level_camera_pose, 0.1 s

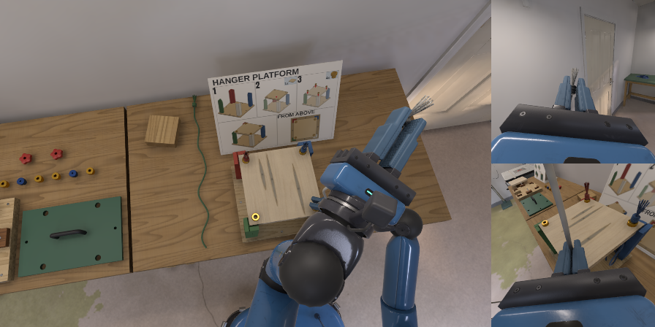R 187 866 189, -84 44 32, 36 0 93, 7. L 201 368 184, 56 -17 81, 81 29 -51, 14. Base. Camera 1940, -1 94 33, 100 1 0
R547716297416544532536500593007 L550592296556483581581529449014 B500500500

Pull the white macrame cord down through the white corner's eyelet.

R547720297416544532536500593032 L550595296556483581581529449011
